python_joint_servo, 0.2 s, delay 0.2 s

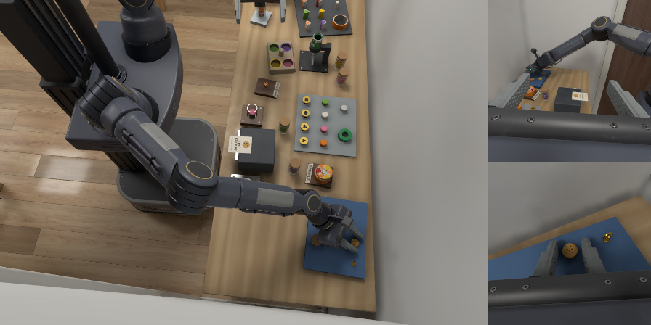R joints 38 69 30 61 52 -24 88, 736 -469 31, 73 -31 -60, -39 -92 0, 34. L joints 12 28 0 110 68 78 41, 437 75 308, 6 -100 -7, -100 -6 -2, 110. Torso joints 534. Base. Camera 447 -652 1033, -4 38 -92, 100 6 -2
right.servo_j([0.668, 1.200, 0.530, 1.069, 0.902, -0.424, 1.528])
right.gripper.move(0.034)
left.servo_j([0.203, 0.482, -0.007, 1.912, 1.182, 1.362, 0.713])
left.gripper.move(0.110)
torso.move(0.534)
base.move(0.000, 0.000, 0.000)

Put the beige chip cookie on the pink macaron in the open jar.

right.servo_j([0.666, 1.201, 0.529, 1.067, 0.907, -0.424, 1.526])
right.gripper.move(0.020)
